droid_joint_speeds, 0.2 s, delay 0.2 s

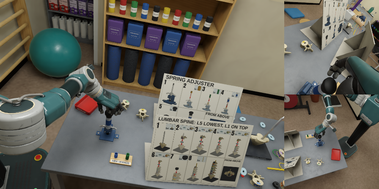R joints 108 46 -118 116 -124 67 -88, 549 -132 178, 0 1 -100, 98 -19 0, 45, tips 14 17 124, 25 76 126, 6 78 125, -10 42 60, -22 40 55. Torso joints 666. Base. Camera 426 -710 846, 31 67 -67, 95 -27 16

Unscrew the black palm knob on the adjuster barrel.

[-0.09, -0.58, 0.07, -0.68, 0.88, 0.92, 1.55, 0.56, 0.000, 0.000, 0.000, 0.000, 0.000, 0.000, 0.000, 0.000, 0.000, 0.001, -0.002, 0.003, 0.000, 0.000, 0.000, 0.001, 0.000, 0.000, 0.00]
